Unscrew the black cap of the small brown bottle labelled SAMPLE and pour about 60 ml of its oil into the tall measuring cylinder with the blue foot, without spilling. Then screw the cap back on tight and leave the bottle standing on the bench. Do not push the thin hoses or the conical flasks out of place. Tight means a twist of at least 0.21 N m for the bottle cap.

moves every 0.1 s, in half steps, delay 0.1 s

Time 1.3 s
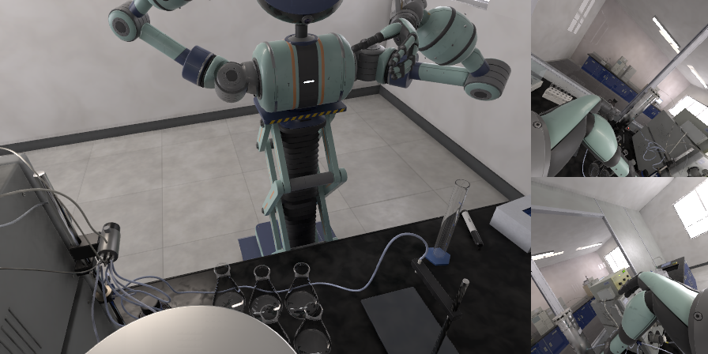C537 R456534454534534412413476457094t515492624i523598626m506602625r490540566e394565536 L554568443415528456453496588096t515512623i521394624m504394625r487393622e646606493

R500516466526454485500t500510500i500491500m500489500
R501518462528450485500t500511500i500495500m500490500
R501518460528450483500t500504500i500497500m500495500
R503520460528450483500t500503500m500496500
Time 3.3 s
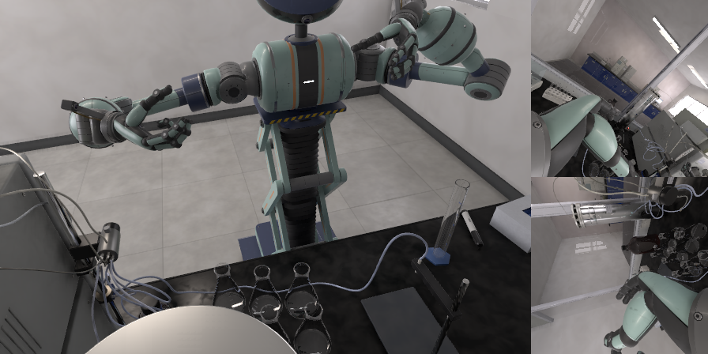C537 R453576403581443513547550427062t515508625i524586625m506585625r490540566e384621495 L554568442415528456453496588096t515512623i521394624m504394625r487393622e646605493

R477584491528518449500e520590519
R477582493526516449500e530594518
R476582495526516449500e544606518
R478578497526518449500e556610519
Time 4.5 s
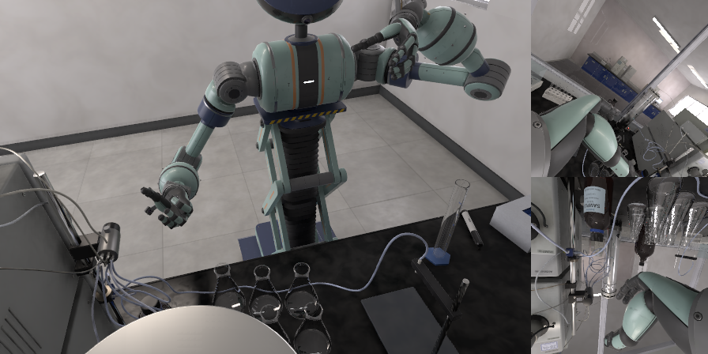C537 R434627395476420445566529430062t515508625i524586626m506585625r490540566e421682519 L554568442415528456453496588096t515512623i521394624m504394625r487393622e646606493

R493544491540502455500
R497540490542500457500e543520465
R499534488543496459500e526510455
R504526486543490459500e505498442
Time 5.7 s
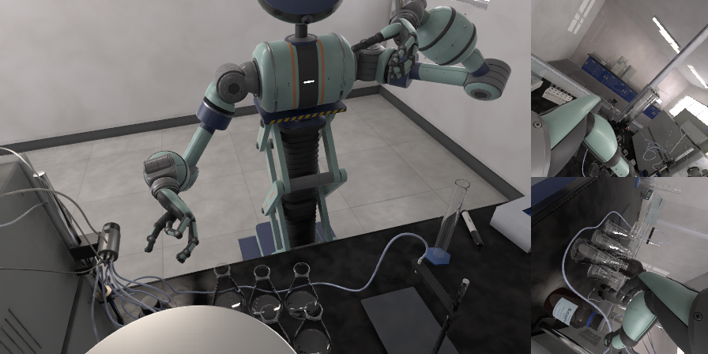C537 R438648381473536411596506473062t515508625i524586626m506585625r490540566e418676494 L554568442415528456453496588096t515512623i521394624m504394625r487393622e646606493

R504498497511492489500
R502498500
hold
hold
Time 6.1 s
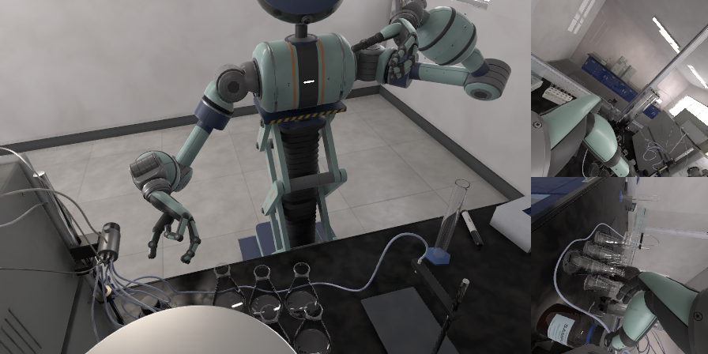C537 R440648380483547413598500481062t515508625i524586626m506585625r490540566e416672489 L554568442415528456453496588096t515512623i521394624m504394625r487393622e646606493

hold
hold
hold
R497498506
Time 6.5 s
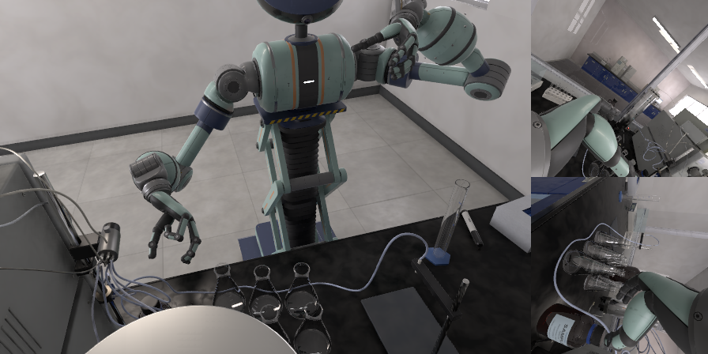C537 R440648379483547413598500481062t515508625i524586626m506585625r490540566e416672489 L554568442415528456453496588096t515512623i521394624m504394625r487393622e646606493

hold
R500498504
hold
hold
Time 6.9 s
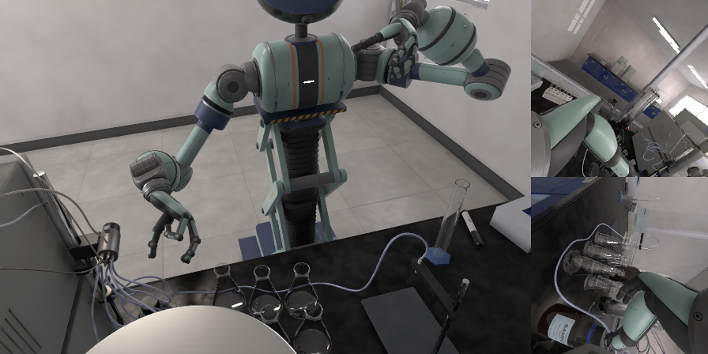C537 R440648380483547413598500481062t515508625i524586626m506585625r490540566e415672489 L554568442415528456453496588096t515512623i521394624m504394625r487393622e646606493

R500498502500504500500t500504500i500497500m500496500
R504496500500508498500t500505500i500498500m500498500e517502476
R510492497502516496500t501518498i499492499m500492498r500500498e526504469
R517492492504524497500t500501500i500498500m500498500r500500501
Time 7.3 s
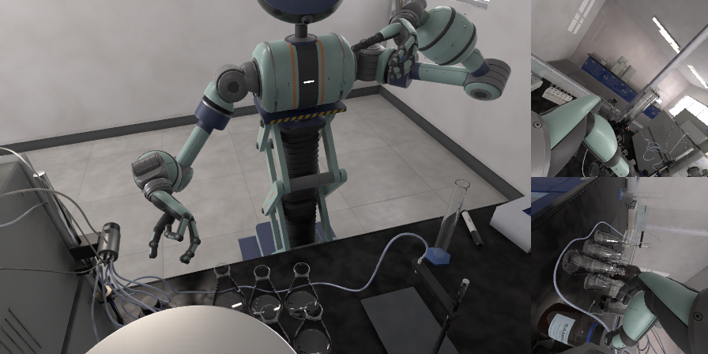C537 R441648380481547414597500478057t515511625i524584626m506583625r490540566e417673489 L554568442415528456453496588096t515512623i521394624m504394625r487393622e646606493

R520490488505530495500t500506500i500495500m500495500r500500499
R520490488505534495500t499492500i501501500m500502501r500500501
R520488486505534495500
R518488484505534495500i500502500
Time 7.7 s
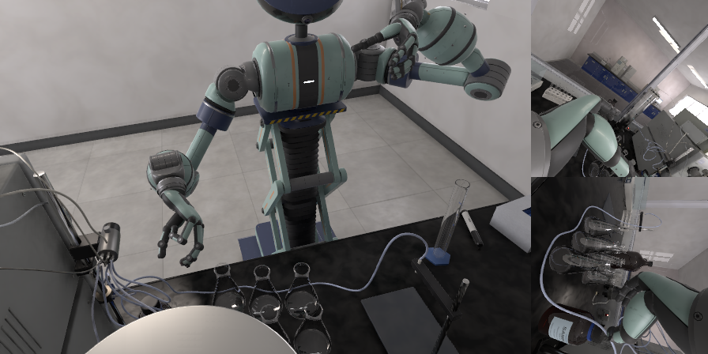C537 R443647377467551421592498460046t515518624i523579625m506579625r490540565e423674483 L554568442415528456453496588096t515512623i521394624m504394625r487393622e646606493

R516490484505534495500t500498500
R514490484505534495500
R514490482505534493500
R513492479505534493500e565488446
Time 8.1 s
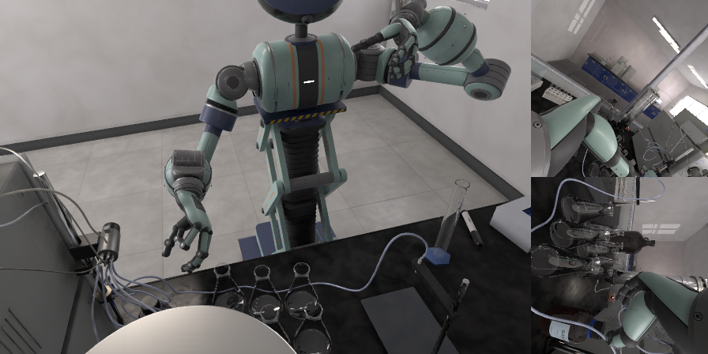C537 R447645373448556436576496435054t515512624i524581625m506581625r490540566e433674473 L554568442415528456453496588096t515512623i521394624m504394625r487393622e646606493

R511492479507534495500
R511492479507534495500
R509494477505534495500
R507494477505534495500
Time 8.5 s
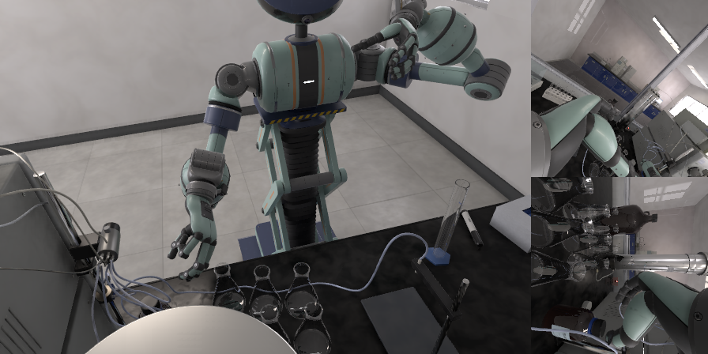C537 R449643369436562454555496417054t515512624i524581625m506581625r490540566e445671463 L554568442415528456453496588096t515512623i521394624m504394625r487393622e646606493

R507494477505534495500
R507496475505534495500
R503496474505534495500
R501496474505532495500
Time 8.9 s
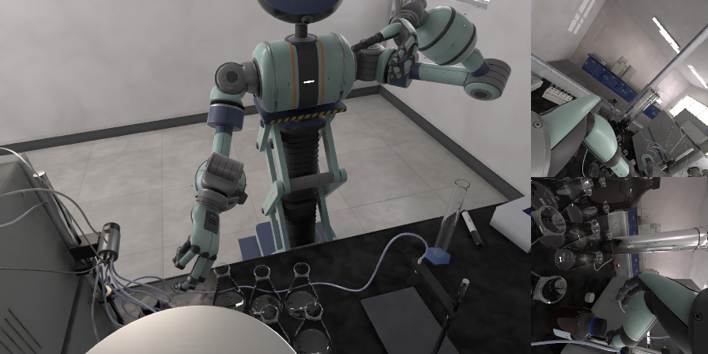C537 R451643363430567475531498405054t515512624i524581625m506581625r490540566e454665454 L554568442415528456453496588096t515512623i521394624m504394625r487393622e646606493

R502498480502524496500
R501498490502516498500
R500498496
R498496500500502500500
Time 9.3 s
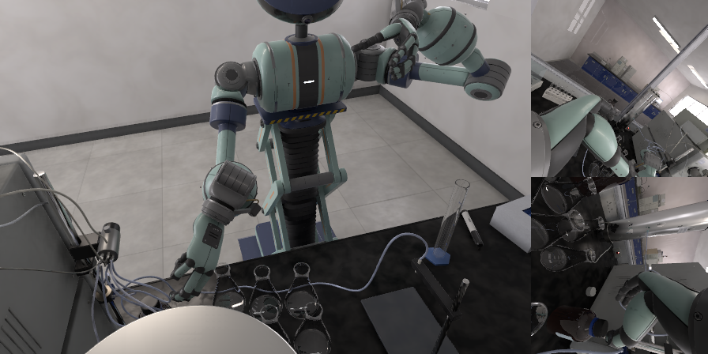C537 R451643359428569491512500401054t515512624i524581625m506581625r490540566e461658448 L554568442415528456453496588096t515512623i521394624m504394625r487393622e646606493

R498498504
hold
Rt500501500
R496504503t500503500i500499500m500499500
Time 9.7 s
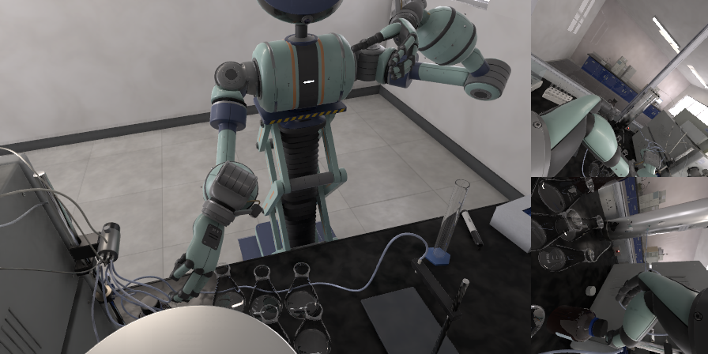C537 R451643359428569492511500401054t515512624i524581625m506581625r490540566e461658448 L554568442415528456453496588096t515512623i521394624m504394625r487393622e646606493

R490512501t501509500i500496500m500496500r500500499
R480524500t500502500i500498500m500498500r500499500
R468538498t500505500i500497500m500497500r500500499
R460544497t500497500i500501500m500501500r500500501
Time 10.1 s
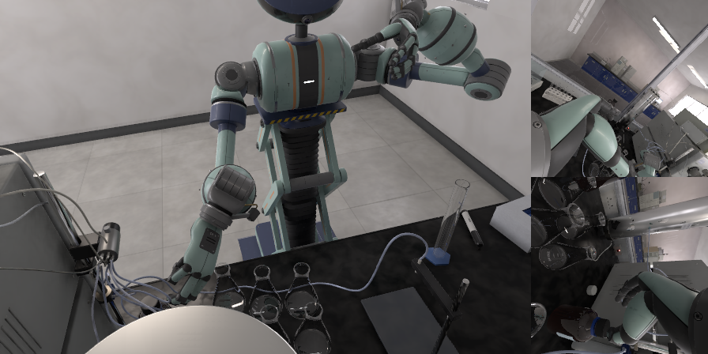C537 R449646358428569492511500401046t515518624i524578625m506578625r490540566e460659449 L554568442415528456453496588096t515512623i521394624m504394625r487393622e646606493

R456542497i500501500
R458532497t500497500i500501500
R466520498
R472514501
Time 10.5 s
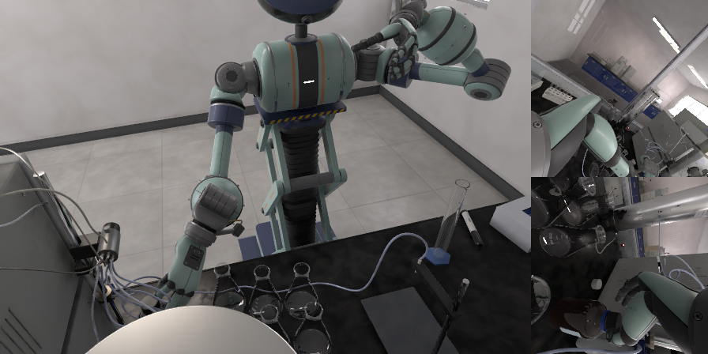C537 R440655357428569492511500401049t515515624i524579625m506579625r490540566e454663453 L554568442415528456453496588096t515512623i521394624m504394625r487393622e646606493

R474510501
R478506501
R484502502
R492500503
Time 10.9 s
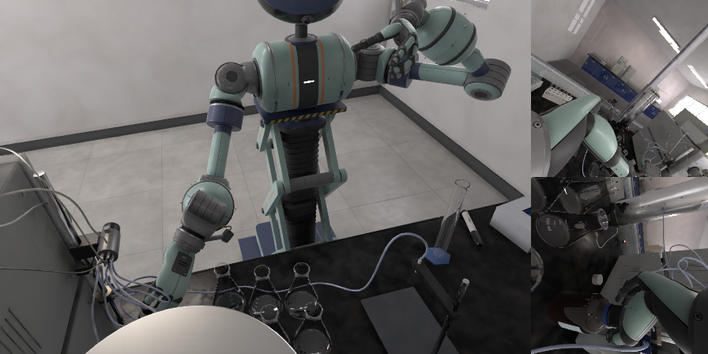C537 R434658356428569492511500401049t515515624i524579625m506579625r490540567e451664454 L554568442415528456453496588096t515512623i521394624m504394625r487393622e646606493

hold
hold
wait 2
Rt500502500i500498500m500498500
Rt500505500i500495500m500495500
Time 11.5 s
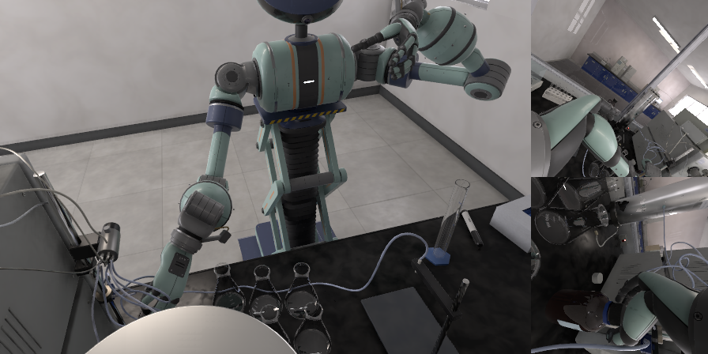C537 R433658356428569492511500401049t515515624i524579625m506579625r490540567e451664454 L554568442415528456453496588096t515512623i521394624m504394625r487393622e646606493

hold
Rt500504500i500495500m500495500
Rt500504500i500495500m500495500
Ri500495500m500495500
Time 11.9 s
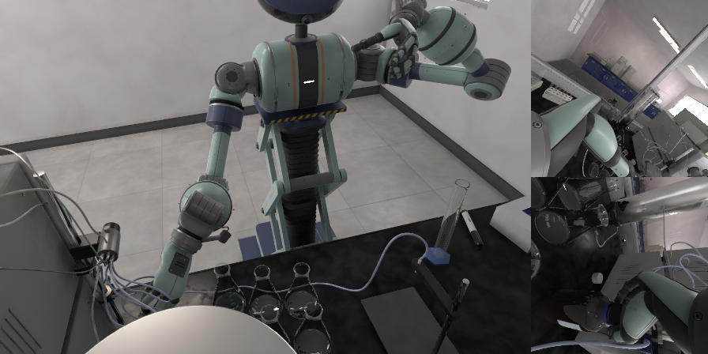C537 R433658356428569492511500401038t515520624i524573625m506573625r490540567e451664454 L554568442415528456453496588096t515512623i521394624m504394625r487393622e646606493

Rt500503500i500495500m500495500
Rt500504500i500501500m500495500
Rt500501500i500501500m500495500
Ri500498500m500499500
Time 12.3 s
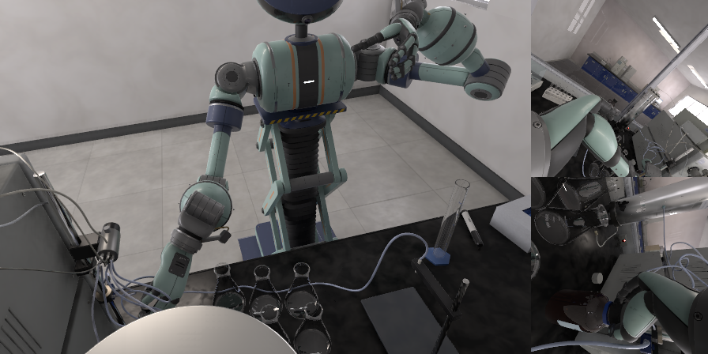C537 R433658356428569492511500401032t515523624i524571626m506568626r490540567e451664454 L554568442415528456453496588096t515512623i521394624m504394625r487393622e646606493

Rt501511498i499492499m500495498r500500498
Rt501521494i499488497m500491496r500500497
Rt501519495r500500497
Rt502520494i499488497m500490496r500500497
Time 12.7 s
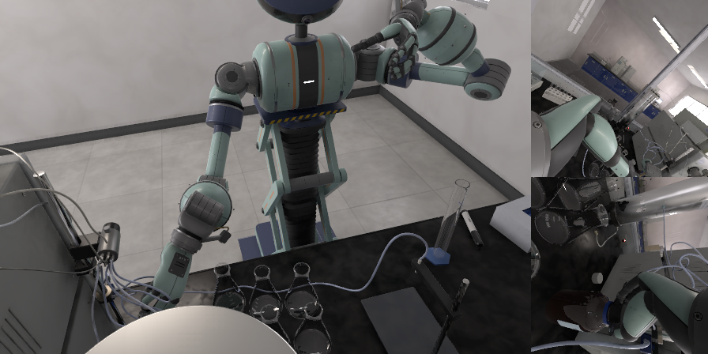C537 R433658356428569492511500401028t515525624i524569625m506567625r490540564e451664454 L554568442415528456453496588096t515512623i521394624m504394625r487393622e646606493

Rr500500497
Rr500500497
Rt502521494r500500497
Ri498487497m500490496r500501497
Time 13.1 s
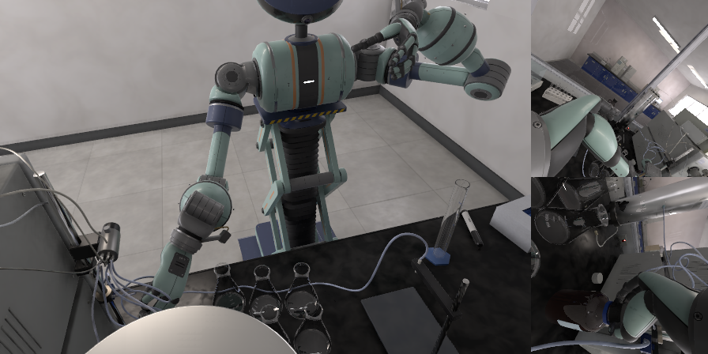C537 R433658356428569492511500401028t515525624i524569625m506566625r490540561e451664454 L554568442415528456453496588096t515512623i521394624m504394625r487393622e646606493

Rt502522494r500501497
R501496504m499489496
R503492504500498500500t502523493r500501498 L500500502
R507482505500494500500i498486496 L500506502
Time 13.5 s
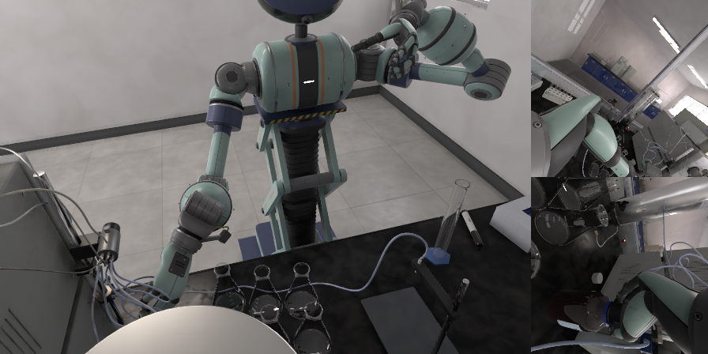C537 R434658356428569492511500401028t515525624i524569626m506566625r490541557e451664454 L554568442415528456453496588096t515512623i521394624m504394625r487393622e646606493

R513470508500490500500t502525492i498485496m500488495r500501499 L500510502500498498500
R517462508498486500500t502526492r500501499 L500514502
R519458508498484500500t502526491i498483495m500490496 L502518502500498498500
R519456510500486500500 L502524500502498496500
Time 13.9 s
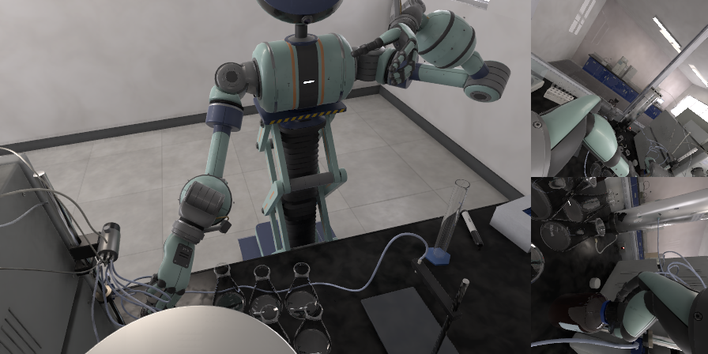C537 R437653356429569485520500402026t516526624i524569626m506563624r490543556e450664454 L554571441415529455452497588096t515512623i521394624m504394625r487393622e646607493

R521458511500486500500 L502530496502498496500
R525452509500480500500 L503534494502496496500
R533442512500474500500 L502536496502496496500
R538432517500470498500 L502538498502496496500
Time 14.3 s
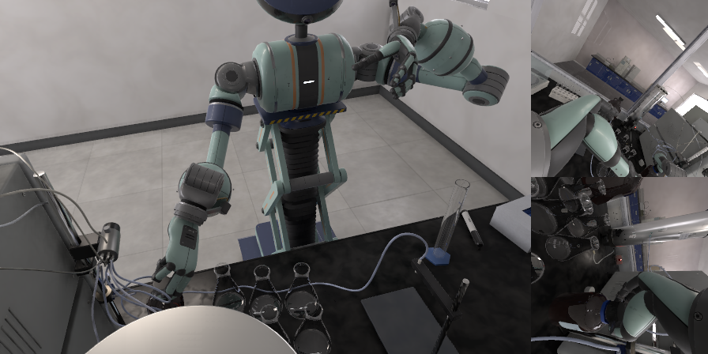C537 R442643357432569476534501406025t516526624i525569626m506564624r490543555e450661452 L555579439417532454450496586096t515512623i521394624m504394625r487393622e647611494

R542428517500468498500 L504538497502498496500
R544428518498466500500 L504538497503498494500
R544432520498464500500 L502538496503496494500
R544438521500464500500 L503536494500496496500
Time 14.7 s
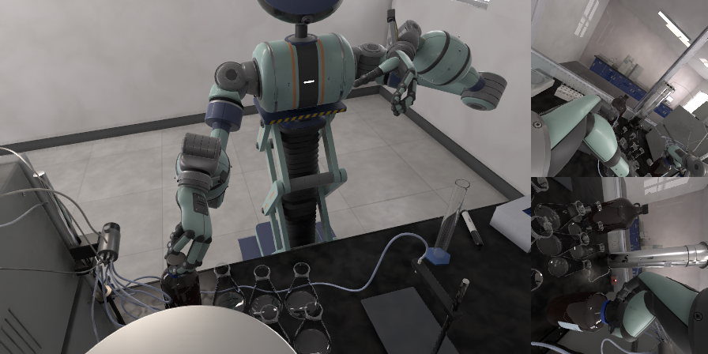C537 R452629360440569459557500418025t516526624i525569626m506564624r490543555e450656448 L557588438420536452448496585096t515512623i521394624m504394625r487393622e648615496

R545442524500466498500 L503536494500496496500
R549446528500466498500 L502538496503496494500
R551454530500464500500 L502538496503496494500e503520508
R550462532500464500500 L503538494502496496500e505524511
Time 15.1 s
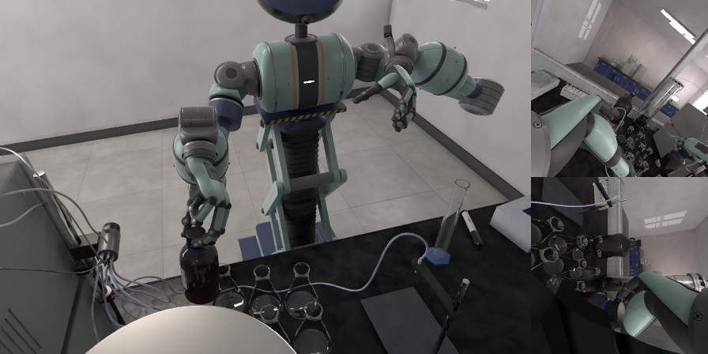C537 R463617364454569445577500436025t516526624i525569626m506564624r490543555e452650445 L557597435423540451445497584096t515512623i521394624m504394625r487393622e648620497

R550466534500464500500 L503538494502496496500
R552472537500464500500 L502538496502498496500
R553478541500466498500e529494493 L502538496502498496500
R555484543500466498500e519498496 L502538496503496494500
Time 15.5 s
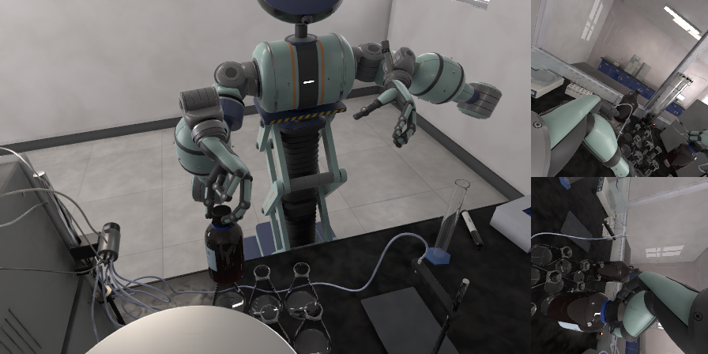C537 R475611371471569434591500460025t516526624i525569626m506564624r490543555e454647442 L558606433425543450443497582096t515512623i521394624m504394625r487393622e649624499

R557490543500464500500e490496499 L503538494503496494500
R555496543500464500500t501526491m500491497e474494501 L501536494502496496500
R555502543500464498500e471498505 L501536494502496496500
R557508543500464498500e471500507 L500538496502496496500
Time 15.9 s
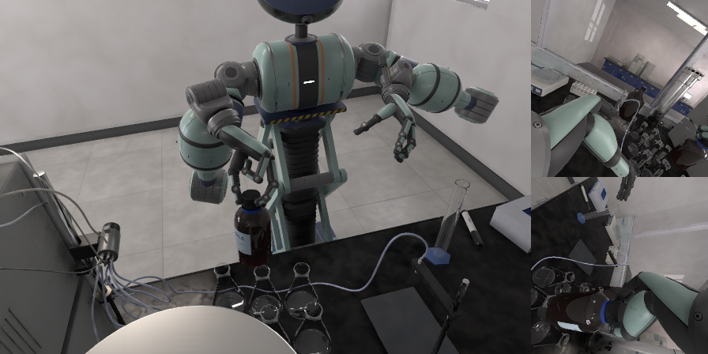C537 R487610378487569429598501483025t516526624i525569626m506564625r490543555e453647442 L559614431428546448441498581096t515512623i521394624m504394625r487393622e649629500

R559514544502466498500e471500507 L502540496503496494500
R561518542502464500500e475502507 L503538494
R559522542500464500500e495510505 L503538494502496496500
R559524542500464498500 L503538494503496494500
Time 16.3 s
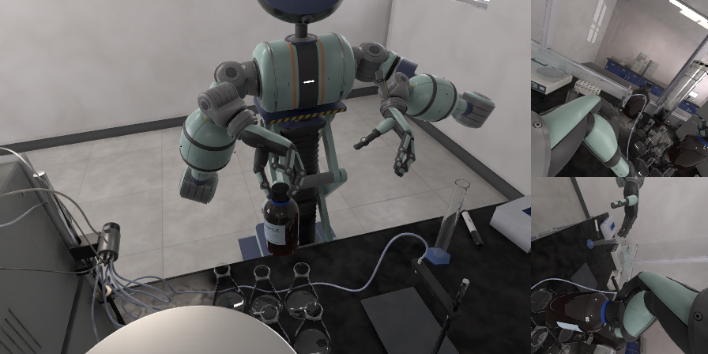C537 R503614388509569429599501513025t516526624i525569626m507564625r490543555e446647444 L560625429431550447439498579096t515512623i521394624m504394625r487393622e648633502

R561528542500464498500 L503538494503496494500
R562530540500464498500 L505536493502496496500
R562534540500464500500 L503540494502496496500
R562536538500464500500 L500538496500496496500
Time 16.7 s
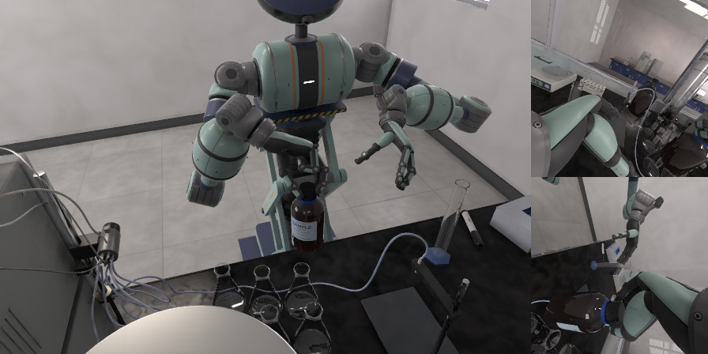C537 R518622396529569434592500540025t515526624i525569626m507564625r490543555e450652446 L561634426434553446436499577096t515512623i521394624m504394625r487393622e647637503

R562538538500466500500 L500534496502498496500
R562540538502466500500e543522509 L502530496502498496500e496508501
R564540536500464498500 L502524496500498496500e496506500
R562540536500464498500 L500520498500498496500e494508497
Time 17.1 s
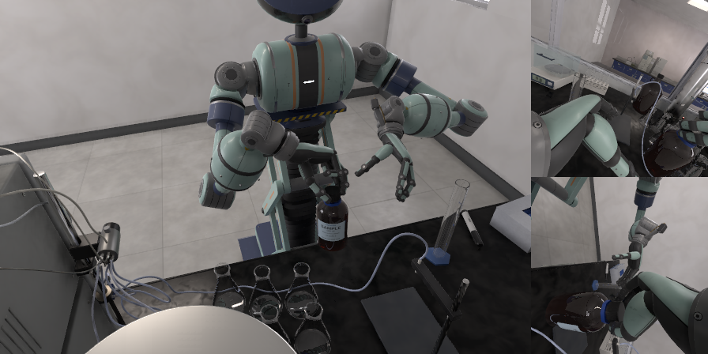C537 R533631404545570444577500563025t515526624i525569626m507564625r490543555e457657448 L562642424437556446434500576096t515512623i521394624m504394625r487393622e646641504

R558540533500466500500 L500516500
R547530526500474500500 L500510500
R530520520500484500500 L500506502500498500500
R514508514500490500500 L498502504
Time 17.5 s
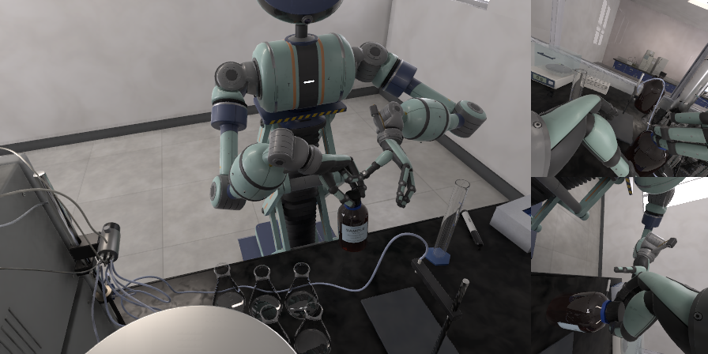C537 R545640410557570456561500579025t515526624i525569626m507564625r490543555e464661450 L563645423438557445434500575096t515512623i521394624m504394625r487393622e646642505

R503500506
L498498504
hold
Rt503525492i497482495m499490496
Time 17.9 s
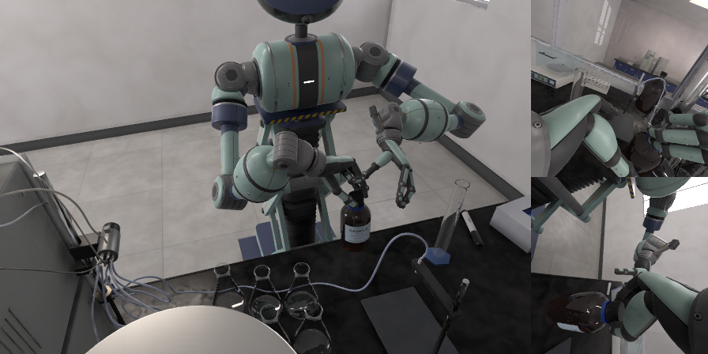C537 R547641411558570458559500581025t515526624i525569626m507564625r490543555e465661450 L562646424439557445433500574096t515512623i521394624m504394625r487393622e646643505

hold
hold
R497494506 L497496506
hold
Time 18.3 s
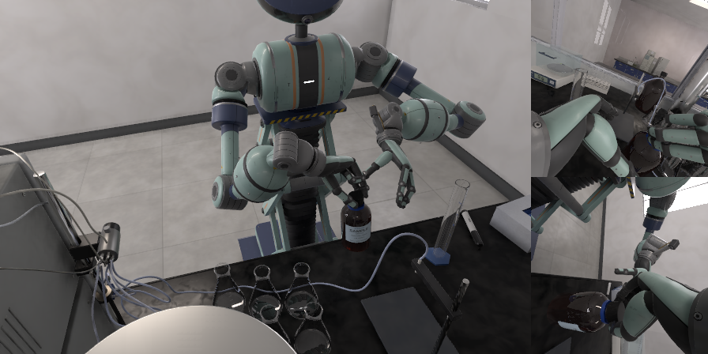C537 R547641411558570458559500581025t516526624i524569626m506563625r490543555e465661450 L563645424439557445433500574096t515512623i521394624m504394625r487393622e646643505

R500494504
hold
hold
hold
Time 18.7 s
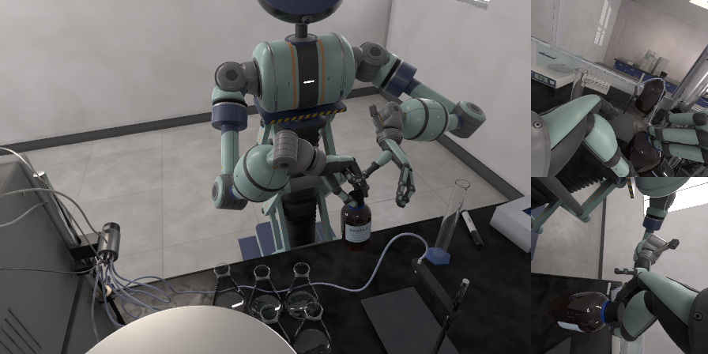C537 R547641411558570458559500581025t516526624i524569626m506563625r490543555e465661450 L562645424439557445433500574096t515512623i521394624m504394625r487393622e646643505

hold
hold
hold
L492504499498500498500t500498501i500502501m500502500r500502500
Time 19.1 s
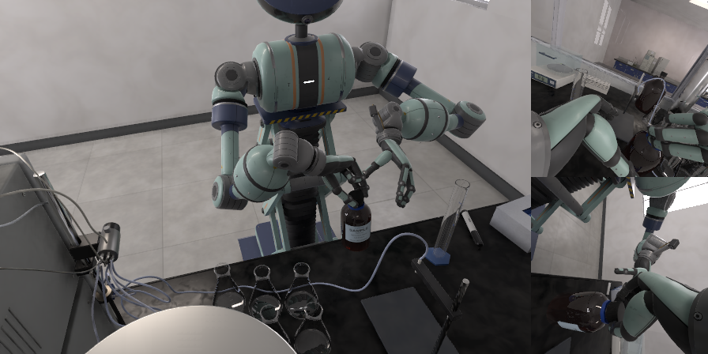C537 R547641411558570458559500581025t516526624i524569626m506563625r490543555e465661450 L562645424439557445433500575096t515512623i521394624m504394625r487393622e646643505

L485512492497500496500t500499500m500501500r500505500
L474524483493500493500t500490503i500505502m500503501
L463534473489500493500t500497501i500502501m500501500r500501500
L456540466491500495500t500495501i500502501r500501500
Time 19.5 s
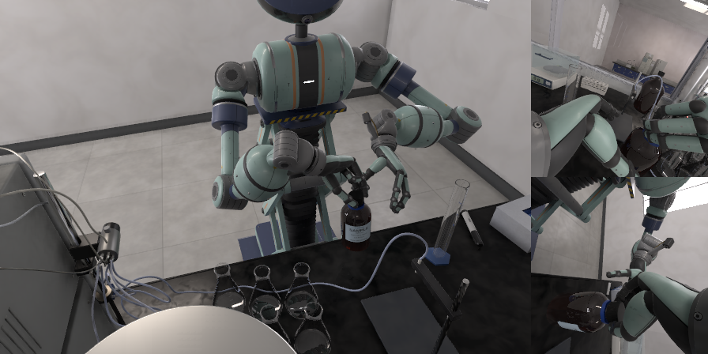C537 R547641411558570458559500581025t516526624i524569626m506563625r490543555e465661450 L558649420441557443433506574094t515507625i521398626m504396626r488398622e642646502

L456540464493500495500t500486502i500507502m500504500e458528469
L463534469t500474503i499513503m500507501r500501500e465518474
L471526476t500479502e470514478
L478518481t500514497i500493498m500499499
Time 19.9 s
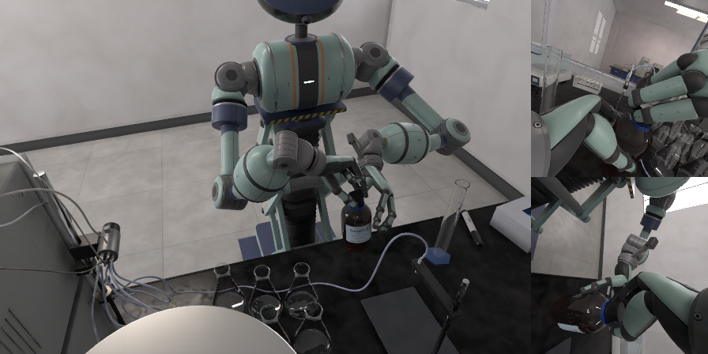C537 R547641411558570458559500581025t515526624i524569626m506563625r490543555e465661450 L550658412442556441434511574070t515490627i521408628m504401626r488398622e634653497

L483516488t501524495i501490497
L487510492498500500500t500524494i501489496
L492504497t500508498i500494498
Rt501527491m500493497 Lt500498501i500497499
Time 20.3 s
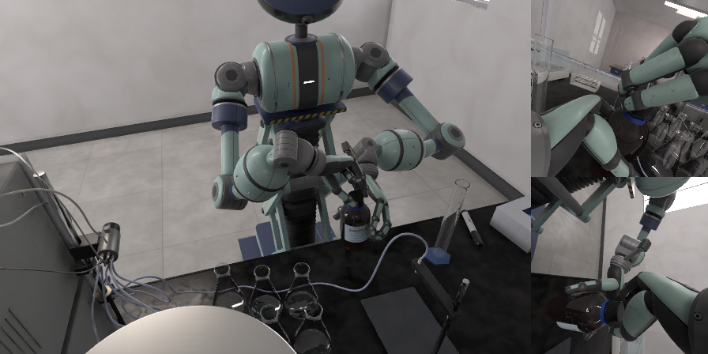C537 R547641411558570458559500581025t516526624i524568626m506563625r490543555e465661450 L547661409443556440434511574096t515512623i521401626m504399625r488398622e629655494

hold
hold
hold
hold
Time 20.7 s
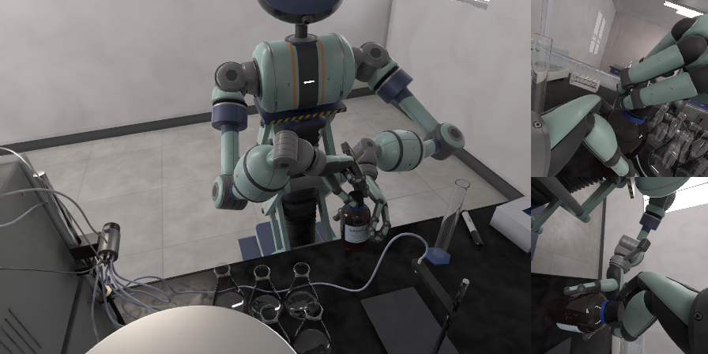C537 R547641411558570458559500581025t516526624i524568626m506563625r490543555e465661450 L546661409442556440434511574093t515508624i521402627m504399625r488398622e629655494

Lt500497500m500504500r500503500
Lt500495500i500499499m500506500r500505500
Lt500495500i500499499m500506500r500505500
Lt500495500i500498499m500506501r500505500
